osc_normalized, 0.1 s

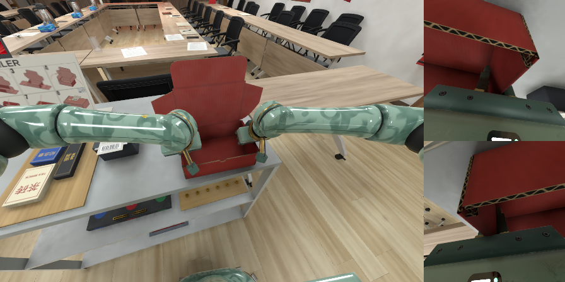R 558 -186 25, 45 5 -89, -10 100 0, 9. L 534 48 34, 43 5 -90, -12 99 -1, 20. Base. Head -8 48. Camera 213 -10 437, 66 -9 -75, -13 -99 0

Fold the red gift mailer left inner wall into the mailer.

[0.000, 0.000, 0.000, 0.000, 0.000, 0.000, 0.88, -0.001, 0.016, -0.008, -0.001, 0.004, 0.002, 0.80, 0.000, 0.000, 0.000, 0.000, 0.000]
